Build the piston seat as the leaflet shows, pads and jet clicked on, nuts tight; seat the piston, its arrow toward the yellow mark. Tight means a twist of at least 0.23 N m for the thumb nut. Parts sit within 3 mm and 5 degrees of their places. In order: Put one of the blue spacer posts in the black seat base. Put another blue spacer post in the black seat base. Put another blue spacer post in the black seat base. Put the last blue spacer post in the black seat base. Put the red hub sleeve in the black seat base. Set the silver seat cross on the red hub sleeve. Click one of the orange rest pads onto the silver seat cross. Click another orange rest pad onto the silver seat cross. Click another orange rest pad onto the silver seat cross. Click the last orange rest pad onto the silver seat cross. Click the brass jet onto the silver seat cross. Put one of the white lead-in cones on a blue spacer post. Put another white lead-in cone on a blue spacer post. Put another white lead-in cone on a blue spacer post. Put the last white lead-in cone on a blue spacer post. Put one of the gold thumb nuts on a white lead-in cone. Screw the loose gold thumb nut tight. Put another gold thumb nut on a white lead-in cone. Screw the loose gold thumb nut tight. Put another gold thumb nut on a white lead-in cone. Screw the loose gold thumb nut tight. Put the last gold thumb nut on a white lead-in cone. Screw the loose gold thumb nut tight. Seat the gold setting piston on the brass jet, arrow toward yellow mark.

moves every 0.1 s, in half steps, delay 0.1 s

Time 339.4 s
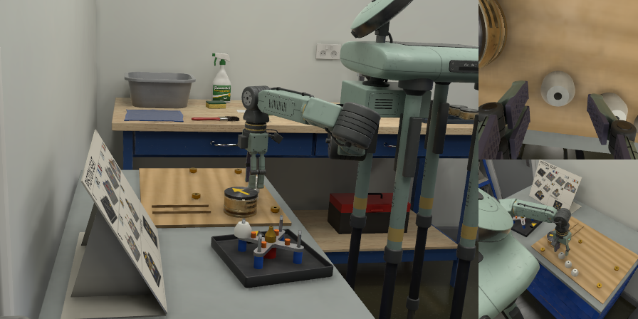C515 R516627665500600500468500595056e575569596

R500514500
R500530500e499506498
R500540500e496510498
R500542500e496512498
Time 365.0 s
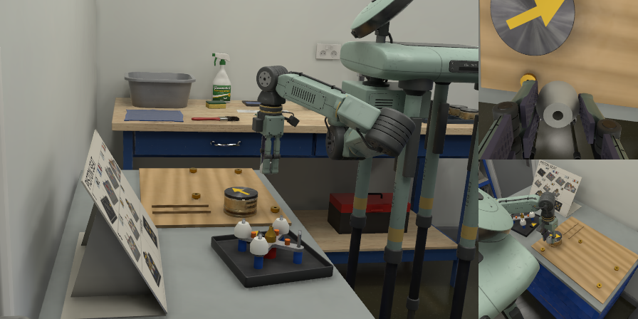C515 R526610645500600501468499595038e598572595

R512496387497504500500e566498516
R514496386e559490519
R514496386497504500500e546494516
R514494386e534504510
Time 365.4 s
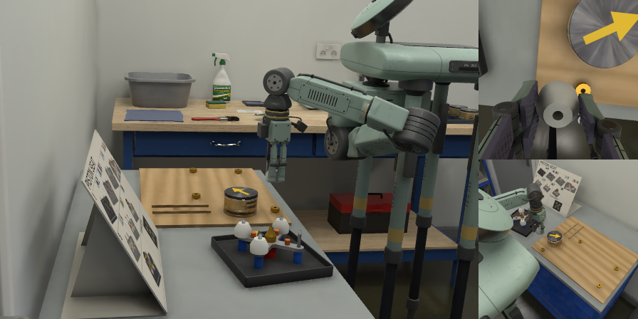C515 R529609619500600501470499595038e616570600

R512498387498504501500e526504508
R512496387e522486514
R514496386497502500500e511488509
R514494383497502500500e500502500
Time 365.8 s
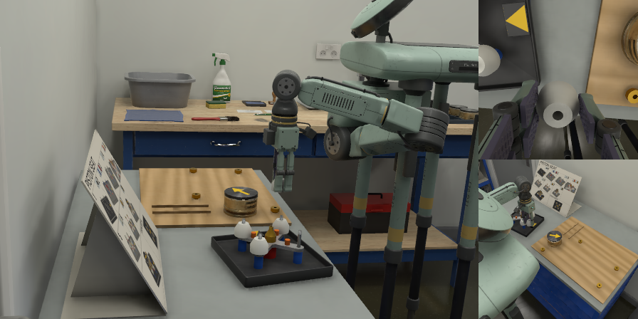C515 R532608597500600501472499596038e620569602

R512496387497504500500e493512493
R513496385e486510491
R512498387497504500500e480508490
R511498393e475506489
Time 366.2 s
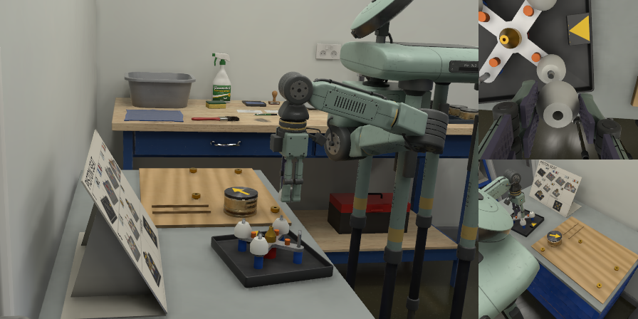C515 R535607576500600501474499597038e618571600

R509498404497502500500e473504490
R508496423497502500500e473502490
R504498445e481500494
R502500472
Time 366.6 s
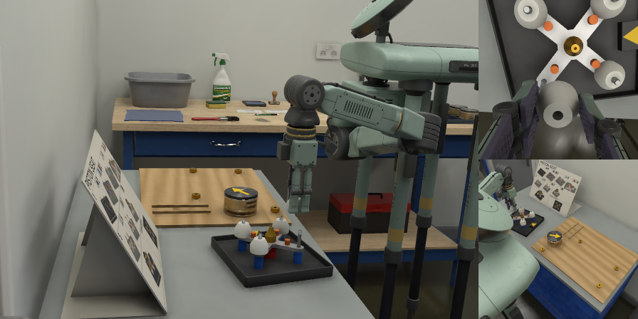C515 R538606556500600501476499597038e612572598

hold
hold
hold
R507520503
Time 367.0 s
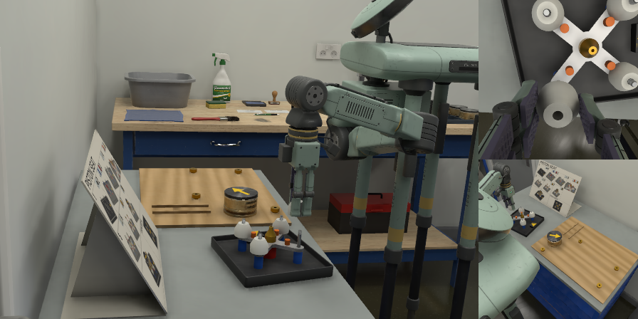C515 R538606553500600500476500597038e612572598

R514538505e524506505
R515546504e527496510
R510540503e516498505
R504534502e511508502
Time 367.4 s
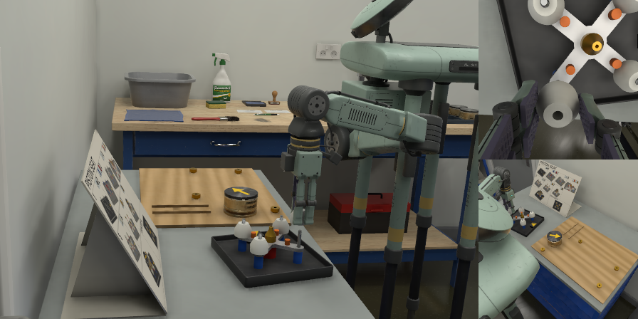C515 R540613554500600500476500597038e616572599

R500526500e507510500
R500512500
hold
hold
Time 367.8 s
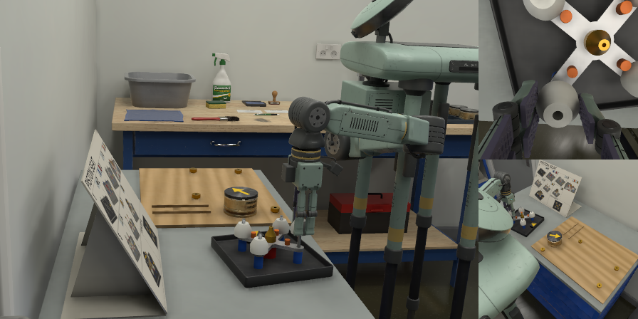C515 R541618554500600500476500597038e617574599

hold
R500516500
R500532500
R500540500
R500532500
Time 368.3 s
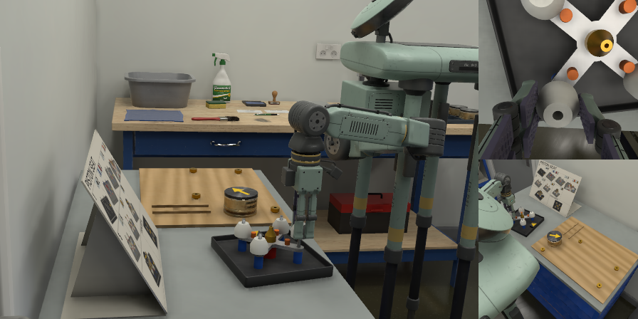C515 R541621554500600500476500597038e618576599

R500524500
R500516500500500500515
hold
R500502500
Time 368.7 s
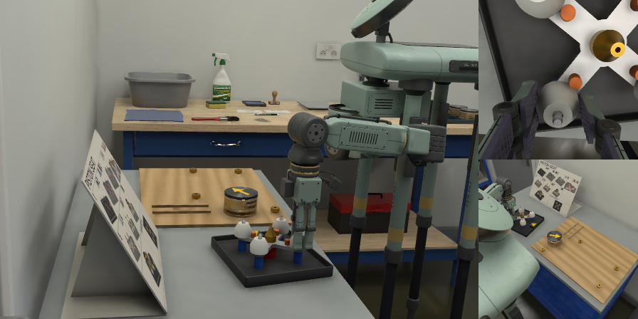C515 R541626554500600500476500597038e618579598

hold
hold
hold
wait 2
R500480500e497484502
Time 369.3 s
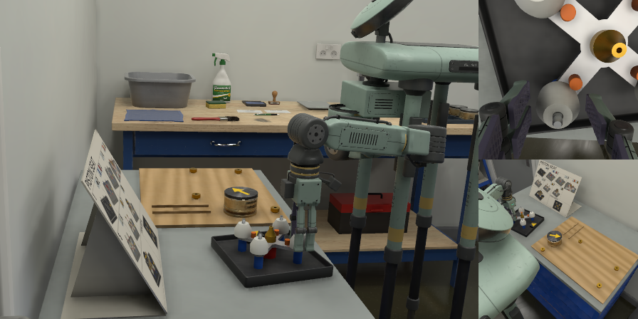C515 R541627554500600500476500597053e619579598

R498458501e494474505
R498432501e489466505
R499424506500500500487e487462507
R499434518500496500500
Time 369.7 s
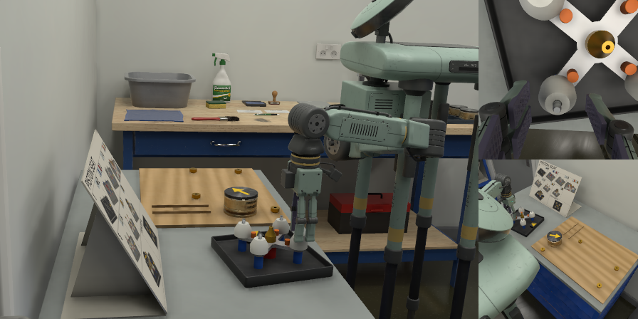C515 R541617554500600500476500597053e617572599

R497456537500492500500
R494480556500482500500
R494496574502472499500e523482515
R491504590502466499500e526480518
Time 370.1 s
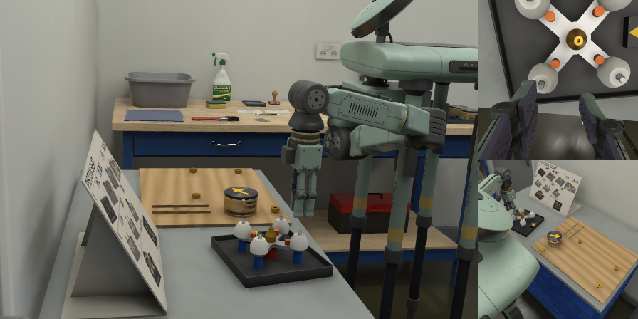C515 R540609563500600499467501595040e620568602

R491508603503464500500e527478520
R490510611501462502500e525478521
R489510614501460502500e518494511
R490510611502462499500e508508501
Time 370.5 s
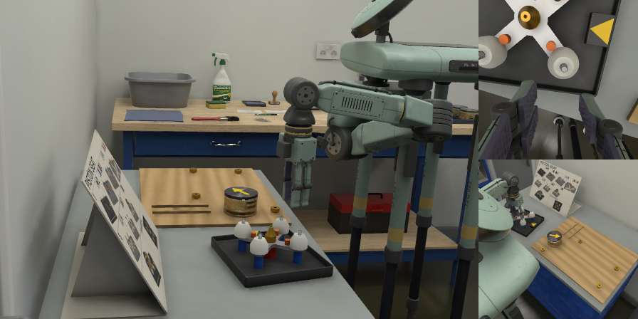C515 R538610584500600499444501583040e625564606

R490508611503462500500
R490508611503462500500e496500498
R491508613503462500500e488502494
R488510610503462500500e484494495
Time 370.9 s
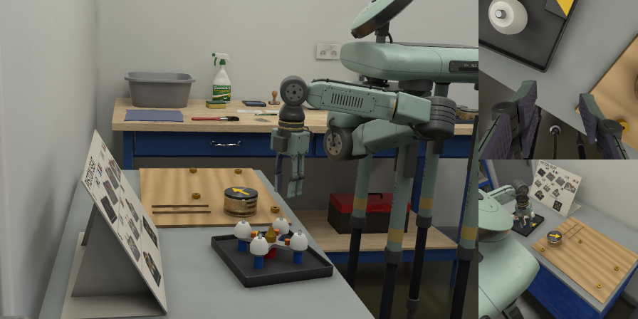C515 R535612607500600499424501565040e624564605

R488510610503462500500e472500488
R490508601503466500500e469496488
R490508589503470500500e465500486
R494510566503476500500e469508485
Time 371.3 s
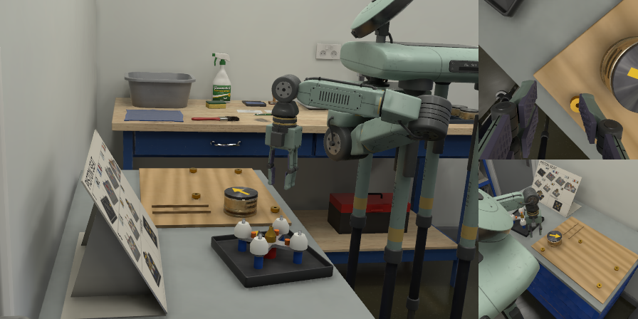C515 R533614626500600499411500546040e620563604

R496512545502482499500e475510486
R496520528502490499500e483506490
R497526517e491504494
R499520508
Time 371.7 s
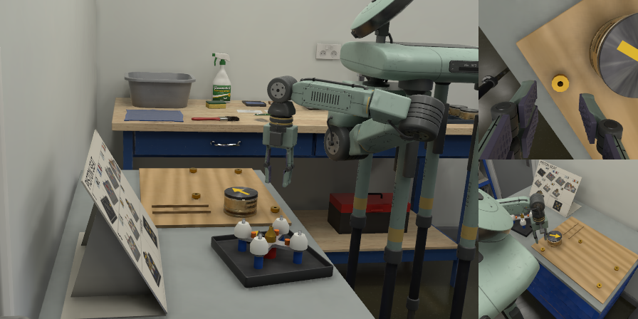C515 R532617636501600499406501534040e615564602

R500508503501500502500
hold
R500500500
R500502500
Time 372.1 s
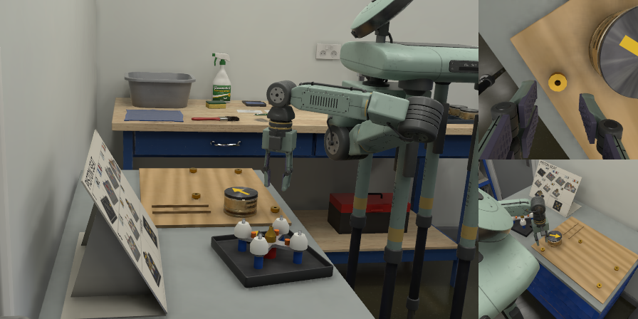C515 R532619637500600500406500534040e615564601

R501510502
R502522503
R502542503
R501556502
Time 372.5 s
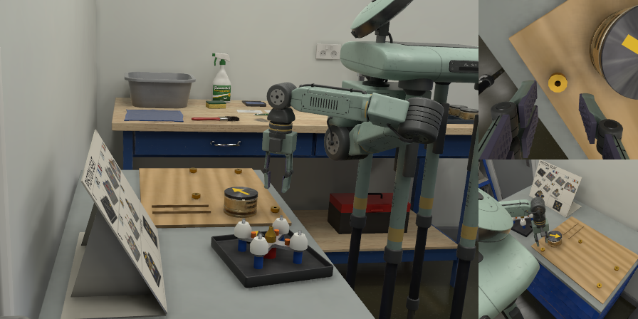C515 R532621638500600500406500534040e615565601

R500560500
R498556501
R500542500e498508497
R500522500
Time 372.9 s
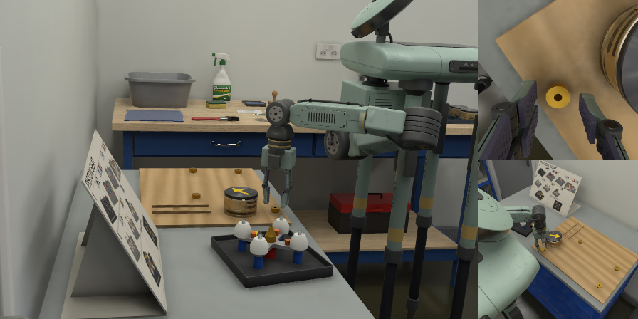C515 R532634638500600500406500534040e614570599

R503510500
R500504500
hold
hold
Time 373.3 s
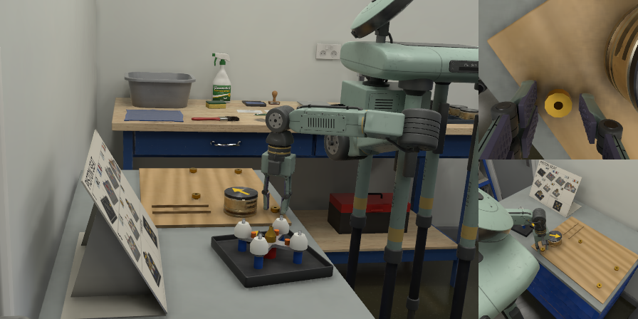C515 R532636638500600500406500534040e614570599

R500500500500500500474
hold
hold
hold
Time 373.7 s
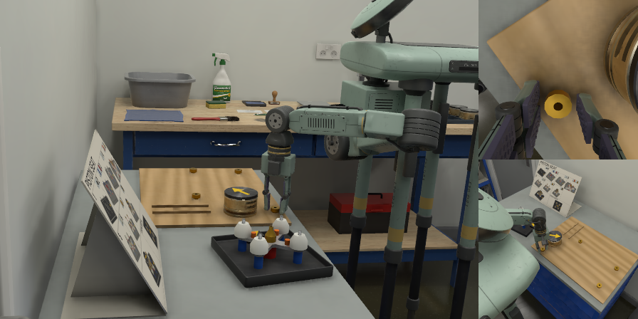C515 R532636638500600500406500534028e614570599

hold
hold
hold
hold
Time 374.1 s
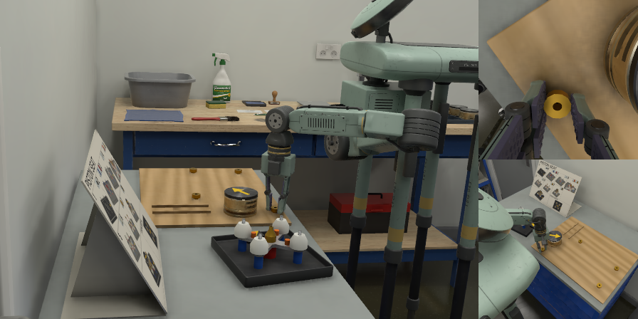C515 R532636638500600500406500534024e614570599

R500480500
R500456500
R499426498
R499408496
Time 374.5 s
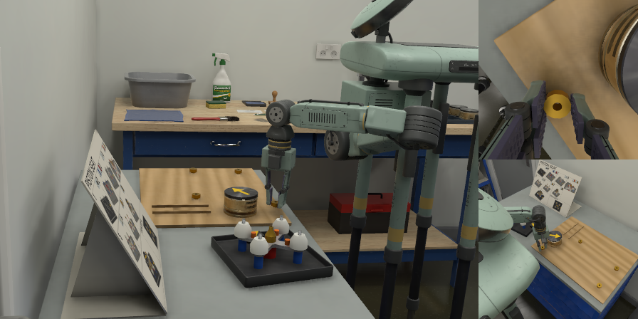C515 R532628638500600500406500534024e615568600

R497412482
R496430471500498500500e507478513
R495458466500488500500
R495478469499476498500
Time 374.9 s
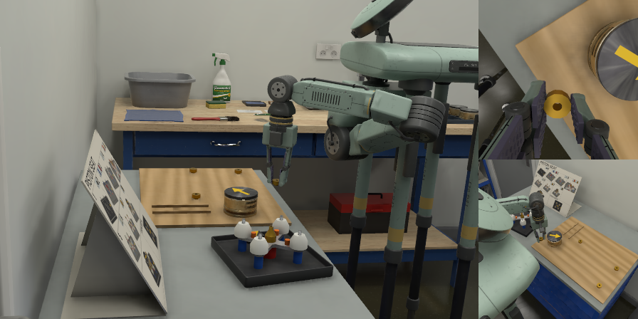C515 R532614633499600500405499531024e616563602

R494488468499468498500e504492505
R493492460500462500500e501514494
R492494449500460500500e503518493
R491494440500460500500
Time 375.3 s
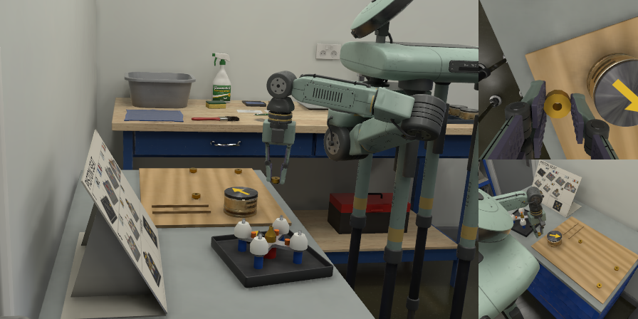C515 R530612625500600500400500506024e617565602

R490496438500460500500
R490494438498460501500
R491494437497460500500
R491494437497462500500e495502496
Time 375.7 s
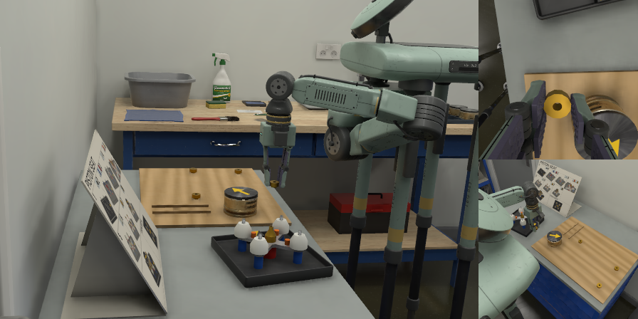C515 R529611614500600500402500481024e617564603

R490496438500462500500e489518488
R490496438500462500500e490514490
R489496437500460500500
R489494437497460500500
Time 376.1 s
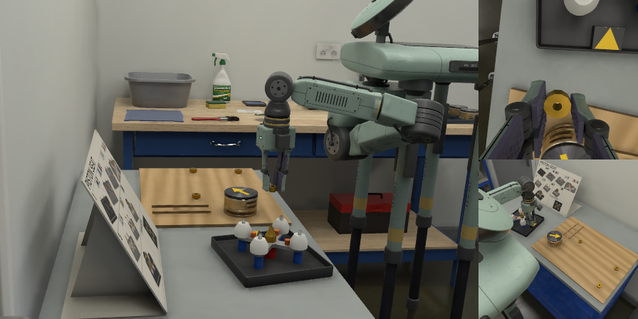C515 R527610601500600501411501455024e616565601

R490496438497460500500
R491494440498462501500
R490494438498462501500
R490494435498460501500
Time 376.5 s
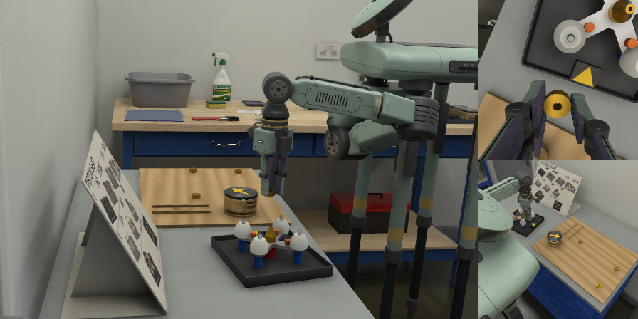C515 R525609588500600500427500432024e613564601

R490496438500460500500e477510489
R491496440500462500500e475516486
R489496437497460500500
R490494435497460500500
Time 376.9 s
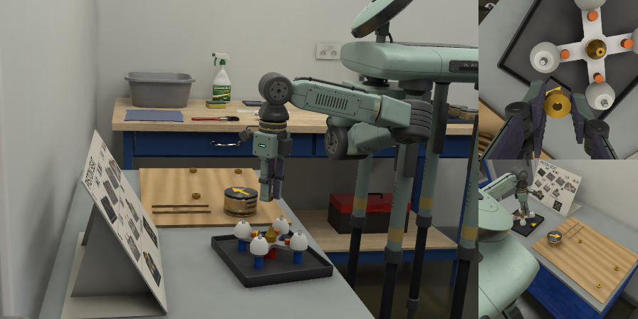C515 R523608575500600501448501414024e608565599

R490494438498462501500
R491494437500460500500
R489496437500460500500
R490496438497460500500
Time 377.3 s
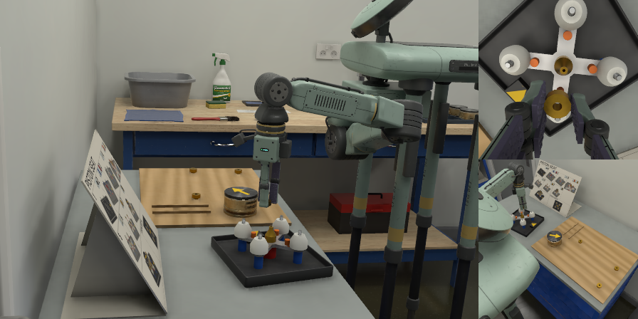C515 R521606561500600501478501403024e600565597

R489494437497460500500e462494498
R490494438497462500500e460494499
R491496447498466501500e462498498
R493496456498472501500e470500500
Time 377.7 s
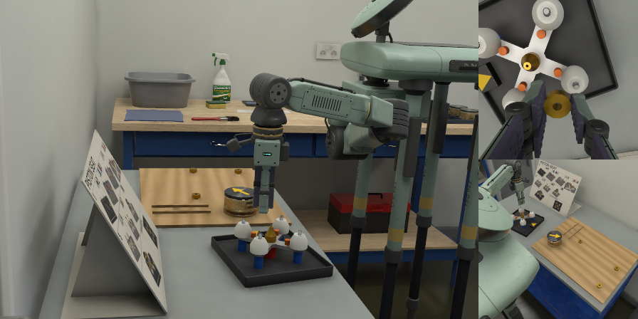C515 R519605549500600501502501400024e594565597

R497498475498484501500
R499498491
hold
hold
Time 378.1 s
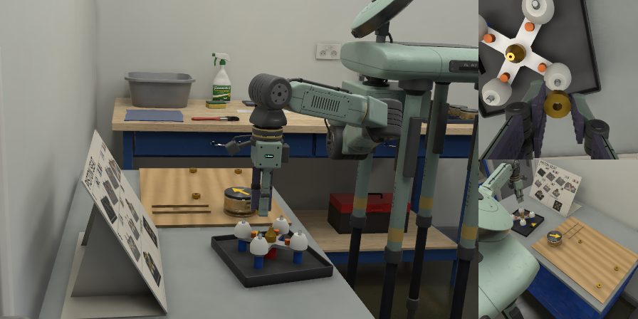C515 R518605545500600500512500401024e590565597

R500514500
R500530500
R500546500
R502546499
R502538499
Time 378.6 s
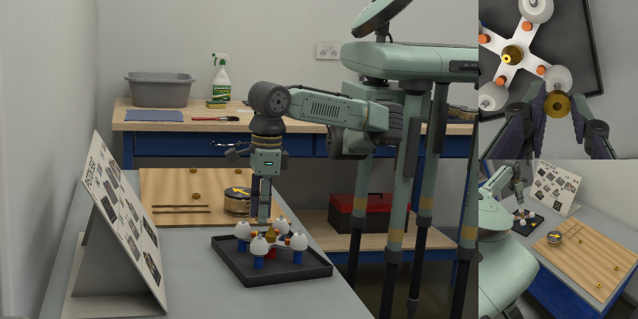C515 R518612545500600500512500401024e592569595

R500526500
R498520501
R500516500
R500510500
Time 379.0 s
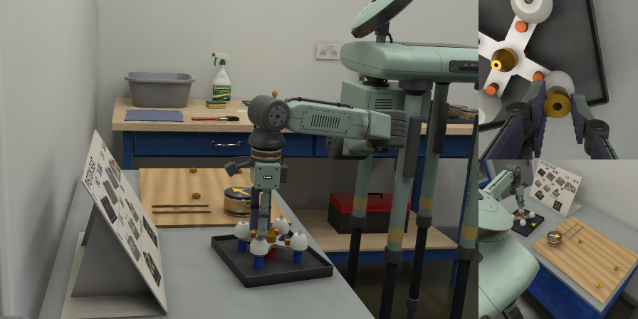C515 R518617545500600500512500401024e593571595

hold
hold
R499504498500516500500e498496501
R499504498500538500500
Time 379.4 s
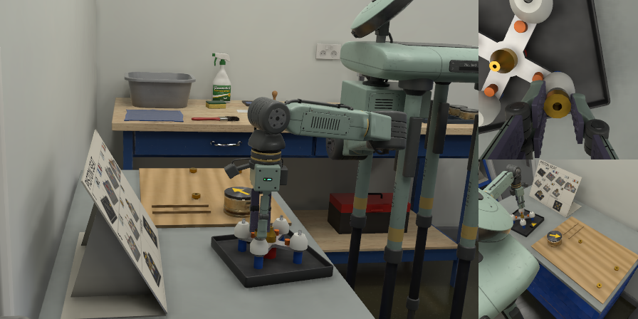C515 R519617545500600500511500401024e593571594

R499504498500568500500
R499504498500592500500e496512495
R499504498500608500500
R499504498500610500500e498510497
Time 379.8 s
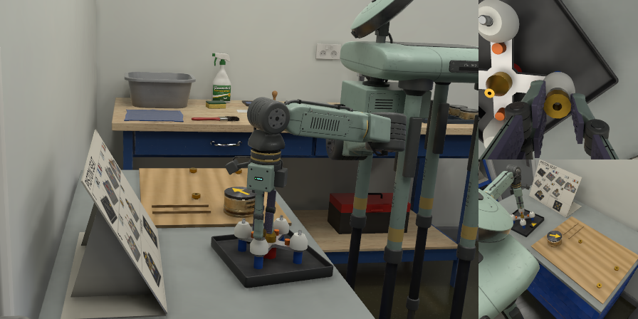C515 R518618545500600500452500412024e592573594

R499504498500610500500
R499504498500610500500
R499504498500612500500e498510497
R499504498500612500500
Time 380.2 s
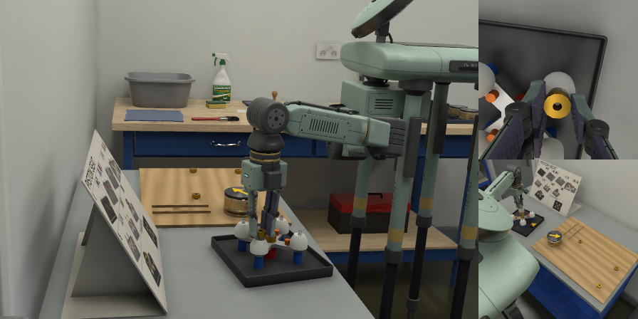C515 R518618545500600500408500462024e592575593

R499504498500608500500
R497504500500610500500e499508498
R499504498498610501500
R499504498498612501500
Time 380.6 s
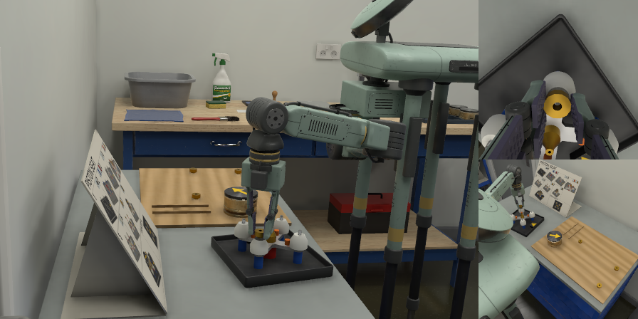C515 R518618545500600500411500546024e592577593

R499504498500610500500e502510499
R499504498500610500500
R497504500501612502500e499506498
R499504498501610502500
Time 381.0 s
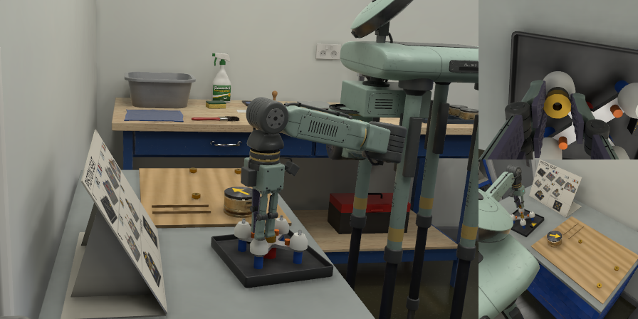C515 R518618545500600500459500591023e592578593

R499504498500610500500e503506500
R500504500500612500500
R500504500500612500500e502506499
R500504500501610502500
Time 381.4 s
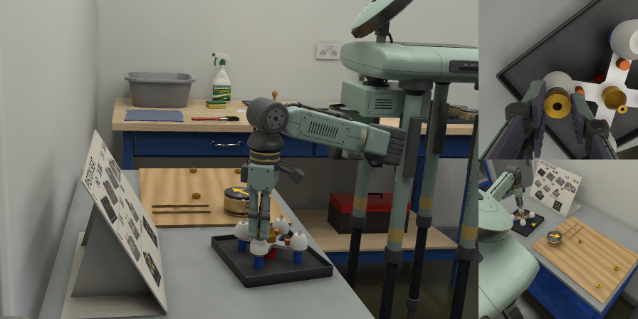C515 R518618545500600500534500594024e592579592

R500504500501610502500e502504499
R500504500500612500500e501488502
R500504500500612500500e502484503
R500504500500612500500
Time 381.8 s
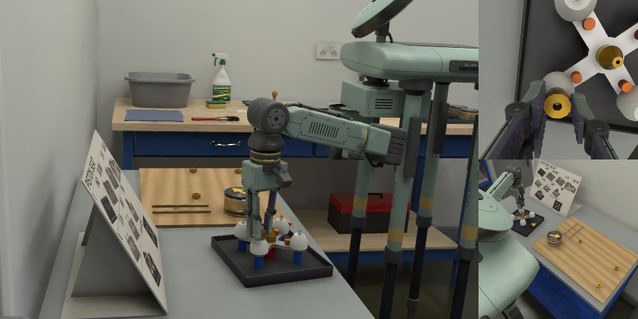C515 R519618545500600500590500544024e592579592

R499504498500612500500e503506500
R499504498500610500500
R499504498500610500500e500502500
R499504498500606500500
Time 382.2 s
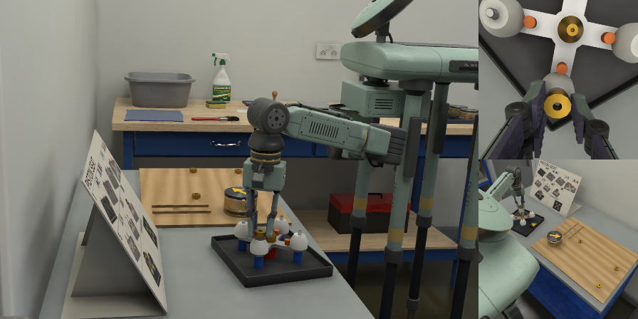C515 R519618545500600500592500461023e592579592

R499504498500586500500
R499504498500558500500
R500504500500532500500
hold
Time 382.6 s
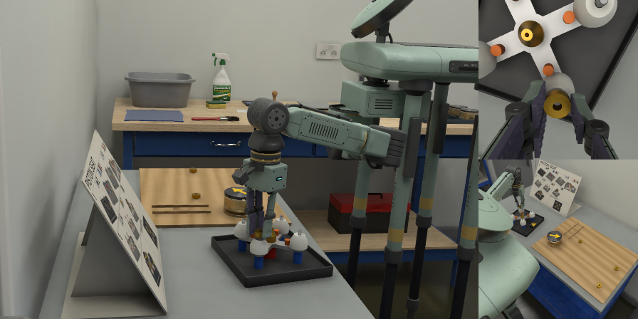C515 R519618545500600500566500425024e592580592

hold
hold
R499504498500484500515e501492502
R499504498500462500507
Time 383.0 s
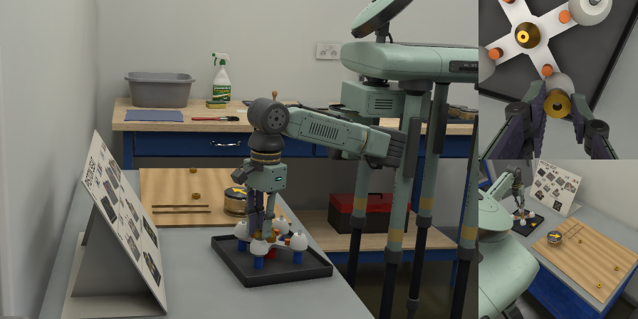C515 R519618545500600500567500426025e592580592

R499502498500430500500
R500500500500406500500e501496502
R500498503500392500500
R501498502500386500500e501492502
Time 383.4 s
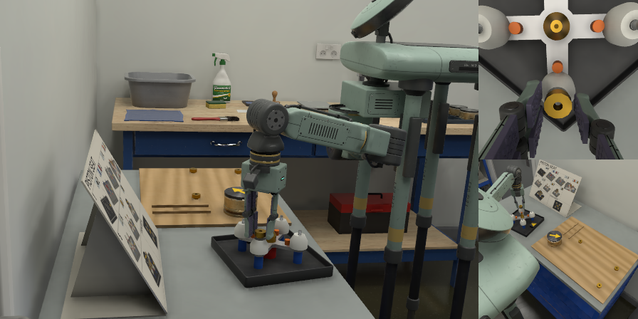C515 R518618545500600500597500477031e592579592

R500500500500388500500
R500500500500388500500e501490502
R498500501500390500500
R500498500500388500500e502488503
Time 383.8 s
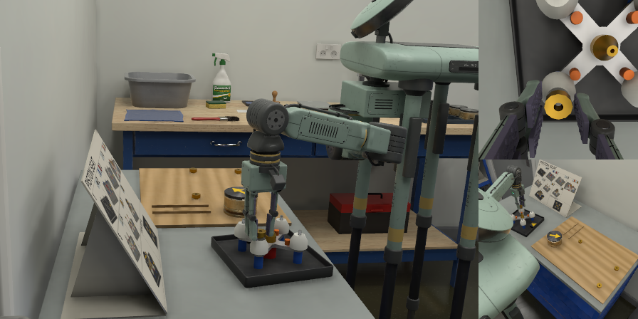C515 R518618545500600500590500544031e592578593

R500500500500386500500
R500500500500390500500e502490503
R498500501500388500500
R500500500500388500500e500488503
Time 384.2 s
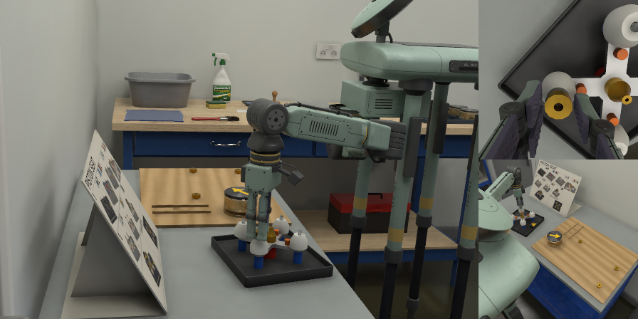C515 R518618545500600500522500598031e592576593

R500500500500388500500
R500500500500388500500e500488503
R498498501500388500500
R499498498500386500500e498484504
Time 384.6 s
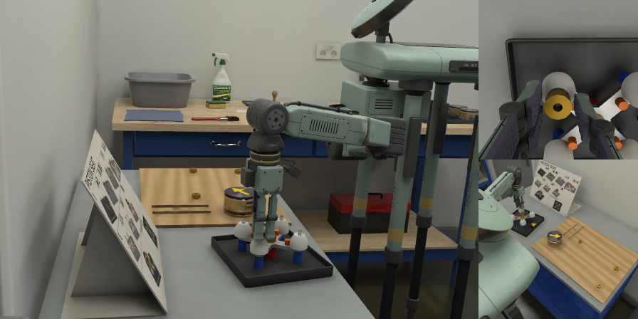C515 R518618545500600500446500584031e592574594

R499500498500388500500
R500500500500390500500
R500500500500388500500e501488504
R502500499500386500500
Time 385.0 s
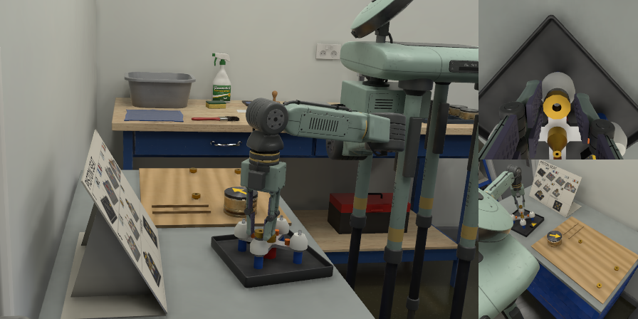C515 R518618545500600500405500531031e592572594

R500498500500386500500e499482506
R500500500500388500500
R500500500500390500500e499482506
R502500499500390500500
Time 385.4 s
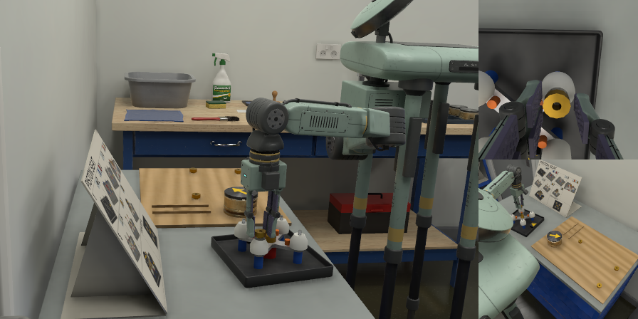C515 R518618545500600500416500445031e592568595

R500498500500388500500e500482507
R500500500500388500500
R500500500500388500500e497482507
R500500500500390500500
